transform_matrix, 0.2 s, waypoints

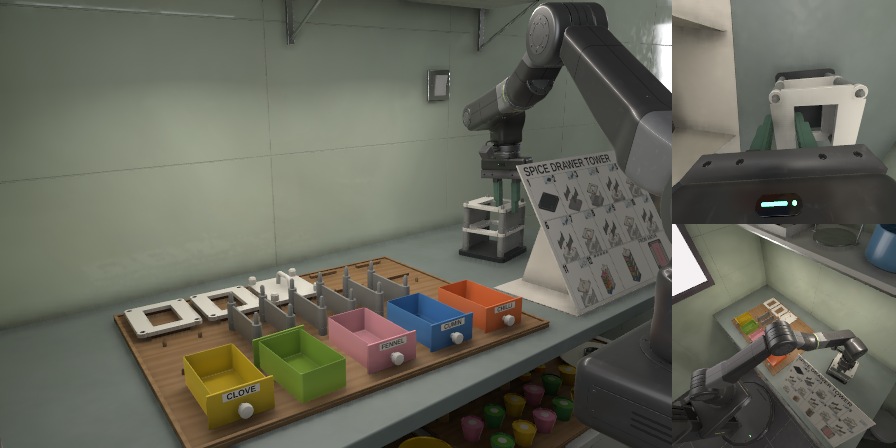R 647 -390 129, -5 -3 -100, 98 19 -6, 29. Base. Camera -140 702 410, 78 -57 -24, -59 -80 -3
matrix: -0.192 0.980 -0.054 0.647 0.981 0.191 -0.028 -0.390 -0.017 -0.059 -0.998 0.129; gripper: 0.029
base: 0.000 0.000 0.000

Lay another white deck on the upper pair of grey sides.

matrix: -0.191 0.980 -0.063 0.647 0.981 0.190 -0.028 -0.390 -0.015 -0.067 -0.998 0.127; gripper: 0.040
